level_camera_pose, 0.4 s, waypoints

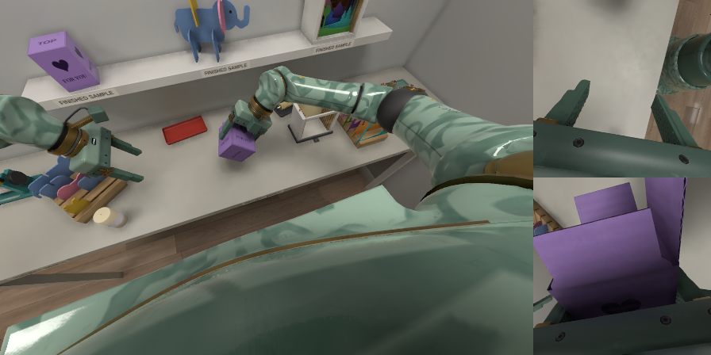R -100 460 372, -60 77 -21, 76 64 14, 84. L -352 412 249, 36 92 14, 35 1 -94, 78. Camera 628, 0 89 45, 100 0 0
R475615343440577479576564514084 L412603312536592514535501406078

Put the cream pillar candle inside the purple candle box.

R473616345451585483551544574080 L392611300518598507535500406078
